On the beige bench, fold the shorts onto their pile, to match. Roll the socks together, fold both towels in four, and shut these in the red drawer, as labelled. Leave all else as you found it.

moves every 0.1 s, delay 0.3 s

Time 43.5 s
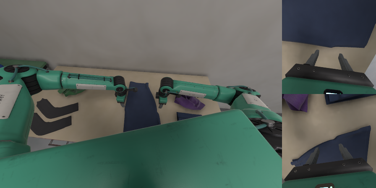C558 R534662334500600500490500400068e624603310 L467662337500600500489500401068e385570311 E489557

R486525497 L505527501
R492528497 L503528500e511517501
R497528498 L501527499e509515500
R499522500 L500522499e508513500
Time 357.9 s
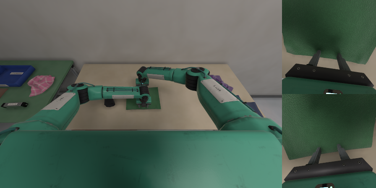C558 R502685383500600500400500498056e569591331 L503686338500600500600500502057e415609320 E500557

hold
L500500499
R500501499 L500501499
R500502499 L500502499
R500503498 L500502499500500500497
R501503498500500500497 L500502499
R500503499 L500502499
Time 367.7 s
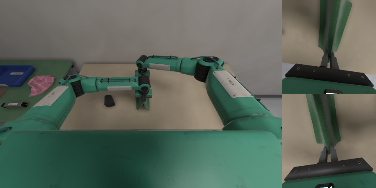C558 R502659383500600500400500499011e577578334 L502659338500600500600500501009e411599325 E500557

R506490498500515500500 L489490501500515500500
R507491497500515500500 L486491502500516500500
R508491496500516500500 L483492503500516500500
R508492496500516500500 L481492503500516500500
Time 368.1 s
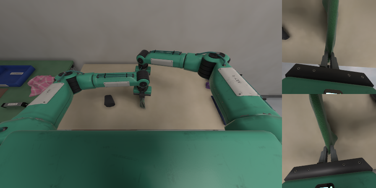C558 R503651383500600500401500512011e580573335 L500652338500600500599500488009e409594327 E500557

R508493495500515500500 L480493504500516500500
R508495495500515499500 L480495504500516500500
R506496495500515499500e504498499 L481496504500516500500
R505497495500515500500e505496499 L482497505500515500500
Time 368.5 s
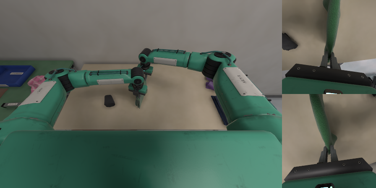C558 R507647381500600500407500535010e584572334 L492648340500600500594500465009e402589326 E500557

R503498494500516500500 L484498505500515500500
R501499493500515500500 L487499504500516500500e490491498
R500499493500515500500 L488499505500516500500
R500499493500515500500 L488499506500516500500
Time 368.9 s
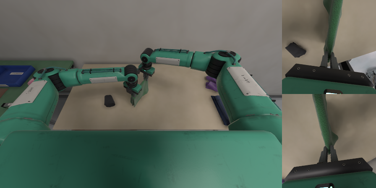C558 R509646380500600500417500556010e587571333 L484647343500600500583500444009e395586324 E500557

R500499491500515500500 L487500507500516500500
R500499491500515500500 L488500507500515500500
R500499490500515500500 L489499508500515500500
R501499490500515500500 L489499509500516500500
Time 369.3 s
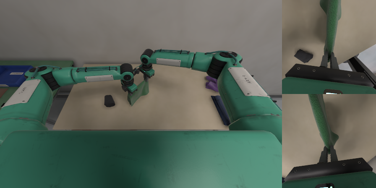C558 R509646377500600500433500574009e589571333 L478647345500600499567500426008e390582323 E500557

R501499489500516500500 L489499509501516500500
R500499488499516500500 L490499509501516500500
R500499488499515500500 L490499510500515500500
R500499488500515500500e503500499 L490499510500515500500
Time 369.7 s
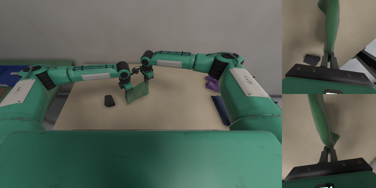C558 R509646373500600500451500587009e591572332 L473647350500600499548500412008e386580321 E500557

R500499487500516500500e503500499 L491499510500516500500
R500499486500516500500e502502499 L491499511500516500500
R500500485500515500500 L491499512500516500500
R499500486500515500500 L492499512500515500500
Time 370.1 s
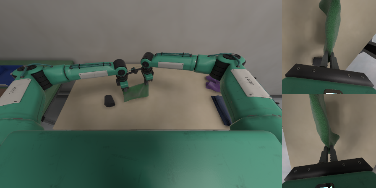C558 R509646368500600500473500596008e593573331 L468647354500600500527500404008e384578320 E500557

R499499488500512500500 L494499509501512500500
R500499492500508500500 L497499506501508500500
R501499495500504500500 L499499503500504500500
L500499500500502500500
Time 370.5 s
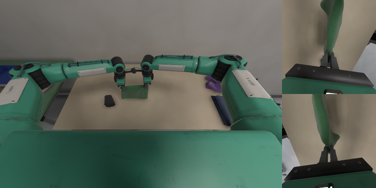C558 R509646362500600500495500600008e594574331 L464647360500600499505499400008e383577320 E500557

Le502497502
R500499499
R500499499500501500500
hold
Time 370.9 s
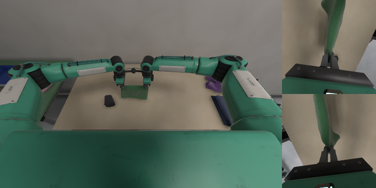C558 R509646361500600500500500600008e595574330 L464647361500600500499500400008e383576320 E500557

hold
hold
hold
hold
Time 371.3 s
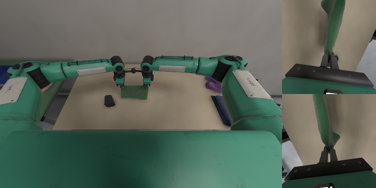C558 R509646361500600500501500600008e595574330 L464647361500600500499500400008e383575320 E500557

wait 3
R500503497504500500500 L501502497504501500500
R500507496509500500500 L501507496508501500500
R501511493513501500500 L500511493512501500500
R501513491515501500500 L501513491515500499500
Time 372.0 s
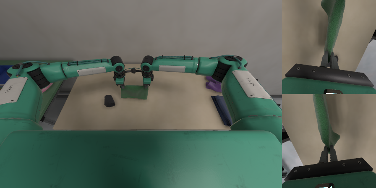C558 R509647361500600501501499600008e595574330 L464647361500600501500501400008e383575320 E500557

R500514489515501500500 L501514489516500499500
R500513486515501500500 L500513487515500500500
R500512484513500500500e500508498 L500512485513500500500
R500511483511500500500e498507499 L500511483511500500500
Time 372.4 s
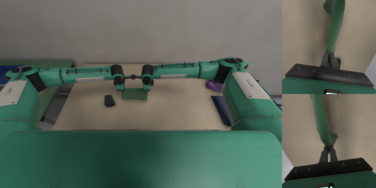C558 R509652358500598520501480598008e597576329 L464653358500598519499519402008e379578317 E500557

R500511481510500500500 L500510481511500500500
R500511480510500500500 L500510480511500499500
R500511480510500499500 L500511481510500499500
R500512481509500500500 L500512482509499500500e500513494
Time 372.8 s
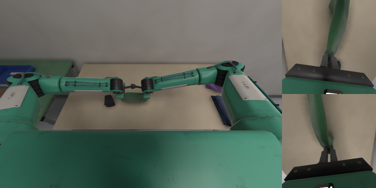C558 R509658352500593538502462593008e597580328 L464659352500593537499537407008e377583314 E500557

R500512483508500500500 L501512482508499500500
R501513482508500500500 L501512482508500500500
R501513482508500500500 L500513482508500500500
R501514482507500499500 L500514482507500500500
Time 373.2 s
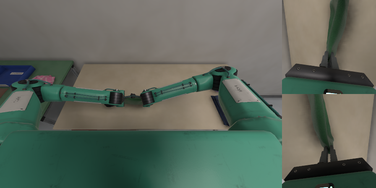C558 R509663344501587550501450587008e596586327 L464664344501587550499550413008e375589310 E500557

R500514482507500499500 L500513482507500500500
R500514483507500500500 L500513483507500500500
R500514482507500500500 L500514483507500500500
R500513482506500500500e491515496 L501513483507500500500
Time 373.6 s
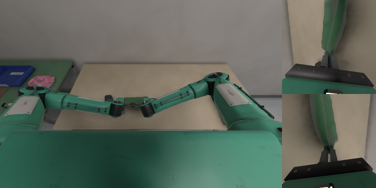C558 R508669336501581559501441581008e593594325 L464670336501581558499558419008e376597306 E500557

R501514483505500500500e491514496 L501514483506500500500e505514494
R501515483505500500500 L500514483505499500500
R500514483505500500500 L500514483505499500500
R500513483505500500500 L500514483505500500500
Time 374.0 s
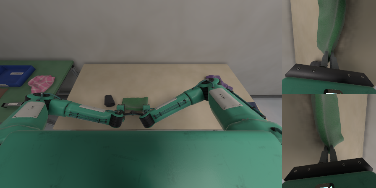C558 R508676329501575566501434575008e589601323 L464677329501575566499566425008e377604302 E500557

R501511486504500500500 L501511486504500500500
R500507490503500500500 L501507490
R500504495 L500503496501500500500
L500501498
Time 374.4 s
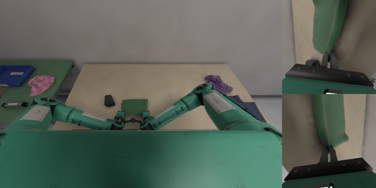C558 R508682323501571571501429571008e586609319 L464682323500571570499570429008e379611299 E500557

L500500499
R501499499
hold
hold
hold
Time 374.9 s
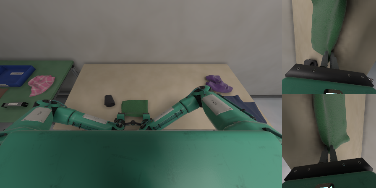C558 R508684320501569572501428569008e585612318 L464685320501570572499572430008e379613297 E500557

R501496503500500500519 L500496503500500500518
R501493504500500500522 L500493504500500500522
R500494495 L500493495
R500495484500500500503e496503500 L501494484501500500504e500502498
R500494479e495504499 L501494479e501504498
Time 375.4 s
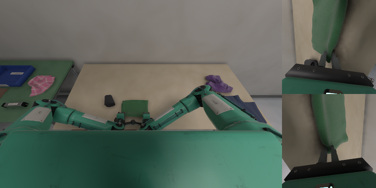C558 R508683321501569572501428569023e585611318 L464684321501570571499571430028e379612298 E500557

R500492481e496504498 L500493480
R500489484 L500490484
R500486488500500500504 L500486488500500500503
R500482490 L500481491
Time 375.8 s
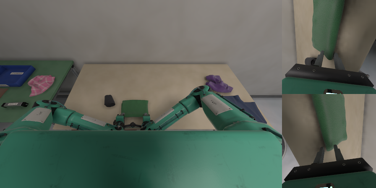C558 R508680315501569572501428569033e584612318 L464681315501570572499572430034e379613297 E500557

R501479492 L500479492
R501481495 L500481495
R500486497 L500486497
R500492499e498496504 L501492499
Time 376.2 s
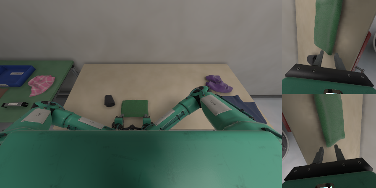C558 R508674310501569572501428569037e583612318 L463674310501570572499572430037e378613296 E500557

hold
hold
hold
hold
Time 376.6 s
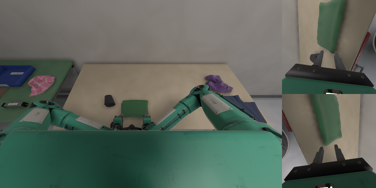C558 R508668309501569572501428569037e583611319 L464669309501570572499572430037e377612296 E500557

hold
hold
L501500498
Le502498503
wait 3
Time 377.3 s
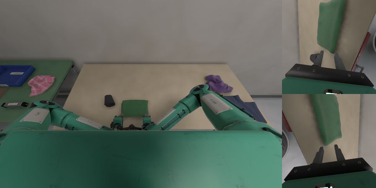C558 R508669309501569572501428569037e583611319 L464669309501570572499572430037e377612296 E500557

R503495504498503502500 L500495504498498498500
R505490510496506504503 L501489510495495497503
R508486516493508506500 L501485516493492495500
R510484520491510507500 L502482521492491493500
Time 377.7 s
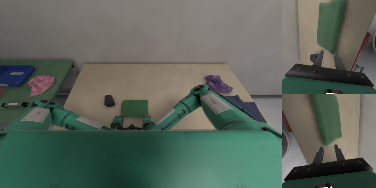C558 R508669309501569572501428569037e583611319 L464670309501570572499572430037e378612296 E500557

R512483522491511508500 L502481522491490493500
R512483521492511508500e529483499 L502483521491490493500
R512484521492511508500e527483498 L503483522491490493500
R512485522491510508503e527484495 L503484522491490493503
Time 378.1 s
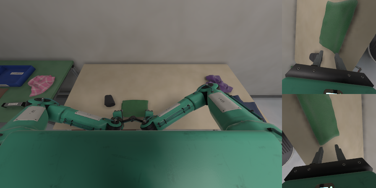C558 R511663316503577564515436575040e592606319 L464664316499576565513564424040e375608298 E500557

R513487522491511508500e527485494 L504486522491490493500
R514488522491511508500 L504488523491490493500
R514490522491511507500 L504489523491489494500e504490510
R514491521491512506500 L505491522491489495500e507492512
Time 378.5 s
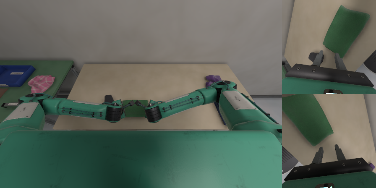C558 R516657326503585553535450579043e604599317 L465657326499585553531551420043e374602301 E500557

R515492521492512504500 L506491522491489496500
R516492522491513503503 L507492523491487497503
R517492523491513503500 L510492524491487498500
R517492522491513503500 L512493523491487498504
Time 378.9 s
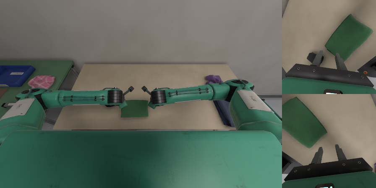C558 R522653335502591541551464578043e614594314 L466653335499591542547537420043e375599305 E500557

R519493522491513503500 L514492523491487497500
R519493522491513503500 L516493524491487497500
R519494522491513503500 L517494524491487498500
R520495523491513503503e504492500 L518494524491487497500
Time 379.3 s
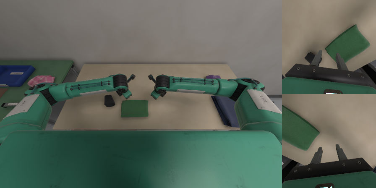C558 R530649346504596526569479569046e618590313 L470649347497597526566522428047e383598311 E500557

R520496523491512503500 L519496523491488497503
R519496521492512502500 L520497523492488497500
R515497516494510502500 L516497518494490498500
R511498511496507501500 L511498512496493499500
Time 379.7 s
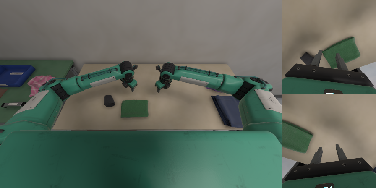C558 R538647356503599511583492555049e621587311 L478647358497599511580509440047e394599318 E500557

R505499505498503500500 L505499505498497499500
R501499500499501500500 L501499500
hold
R499499499 L499499499
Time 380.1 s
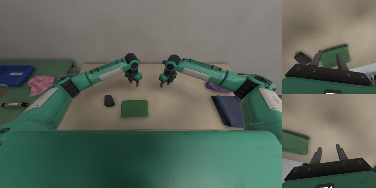C558 R545646364500600501590500543049e622586311 L485646366499600500588501453050e404599322 E500557

hold
hold
L499499499
L498499499
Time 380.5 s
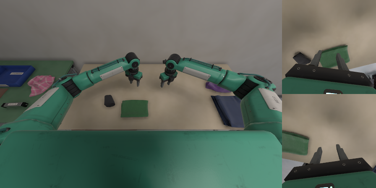C558 R546646365500600500591500542049e622586311 L485646367500600500588500453050e405599323 E500557

hold
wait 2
B500498500
B500494500
B501488500
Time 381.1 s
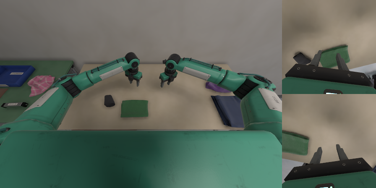C558 R546646365500600500591500542049e622586311 L485646367500600500588500453050e404599322 E500557

B502481500
B502474500
B503468499
L502499499 B504462499
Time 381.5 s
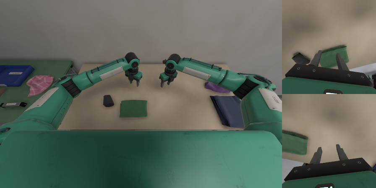C558 R546646365500600500591500542049e622586311 L485646367500600500588500453050e404599323 E500557

B504457500
B504451500
B504446500
B505443500
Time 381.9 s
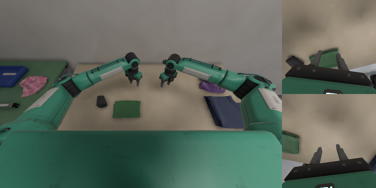C558 R546646365500600500591500542049e620586311 L485646367500600500588500453050e402599322 E500557

B505439499
B505435499
B506432500
B506431500
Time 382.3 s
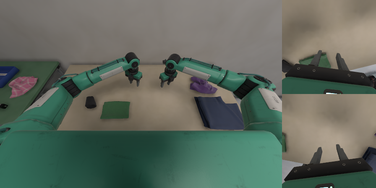C558 R546646365500600500591500542049e619586311 L485646367500600500588500453050e401599322 E500557

B506430499
B506428499
B506427499
B506430500
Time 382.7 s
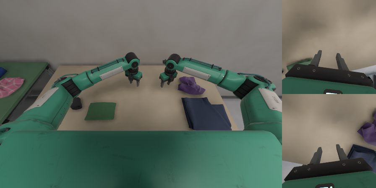C558 R545646364500600500591500542049e618586311 L485646367500600500588500453050e400599322 E500557

B506431500
B506431499
B506433499
B505437500
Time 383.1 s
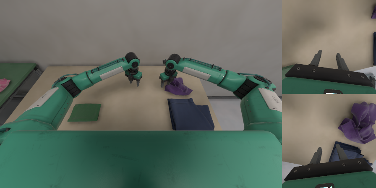C558 R545646365500600500591500542049e617586311 L485646367500600500588500453050e400599322 E500557

B505440500
B505445499
B504449499
B504454500
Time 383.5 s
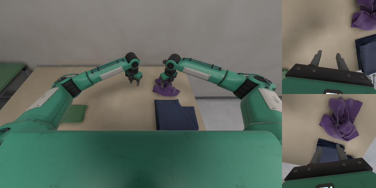C558 R545646364500600500591500542049e618586311 L485646367500600500588500453050e400599322 E500557

B504459500
B503465500
B502470500
B502478500
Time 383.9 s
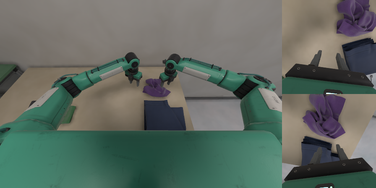C558 R545646365500600500591500542049e619586311 L485646367500600500588500453050e401599322 E500557

B501483500
B501490500
hold
hold
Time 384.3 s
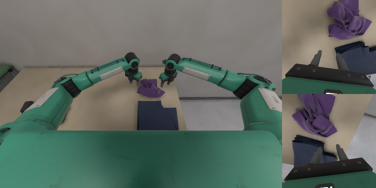C558 R545646364500600500591500542049e620586311 L485646367500600500588500453050e402599322 E500557

hold
hold
hold
B500500498
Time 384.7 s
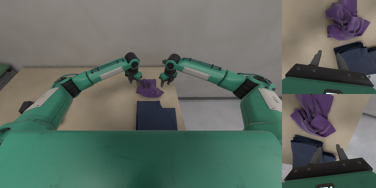C558 R545646364500600500591500542049e622586311 L485646367500600500588500453050e404599322 E500557

B501504489
R499499499 B503509473
B505515457
B507519445
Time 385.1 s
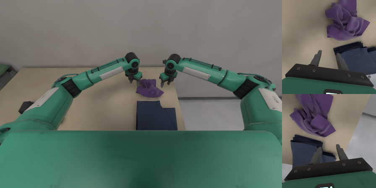C558 R545646365500600500591500542049e622586312 L485646367500600500588500453050e404599322 E500557

B507520439
B507520439
B506517447
B505513459
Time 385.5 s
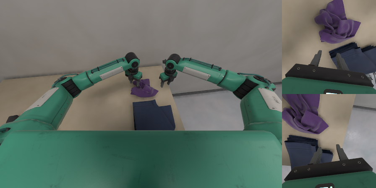C558 R546646365500600500591500542049e621586314 L485646367500600500588500453050e403599320 E500557

B503508476
hold
hold
hold
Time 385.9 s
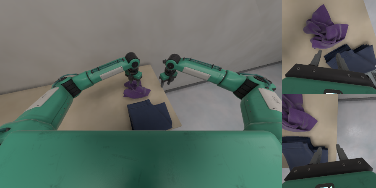C558 R546646364500600500591500542049e622586312 L485646367500600500588500453050e404599322 E500557

hold
hold
hold
L496501501499504500500
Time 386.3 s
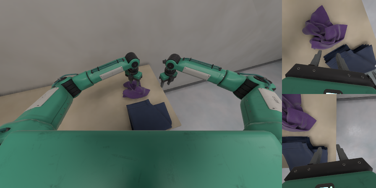C558 R545646365500600500591500542049e622586311 L485646367500600500588500453050e404599323 E500557

L492503502497508500497
L488504504495512501500
L486505505494514501500
L486506505493515501500
L486507505493516501500
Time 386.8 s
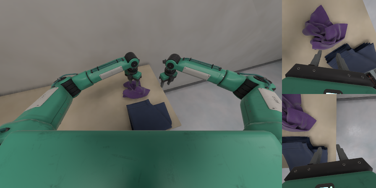C558 R545646365500600500591500542049e622586311 L483647368500600498585499448048e404599323 E500557

L487506504493516500500
L487507504494516500497
L488507503494516501500
L490507502493516501500
